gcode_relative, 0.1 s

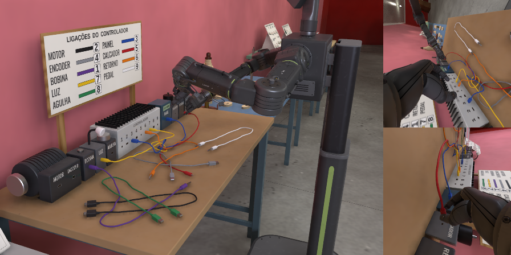R 594 -87 64, 70 -12 -70, 18 98 1, 1, tips 12 30 105, 16 49 106, 6 38 53, -9 37 47, -19 35 43. L 452 370 241, 57 -5 -82, 9 100 0, 18, tips 12 -18 104, 13 -60 106, 6 -37 62, -8 -34 55, -18 -33 50. Base. Camera -146 1685 652, 35 -88 -33, -92 -38 2

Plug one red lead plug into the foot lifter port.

T1 G91 G1 X1.5 Y0.3 Z-1.2 A-0.4 B-0.3 C1.7 S0.0
T1 M100 (thumb) 1.0 1.2 -2.0
T1 M100 (index) 1.0 -2.3 -1.9
T2 G91 G1 X0.0 Y0.0 Z0.0 A0.0 B0.0 C0.0 S17.3
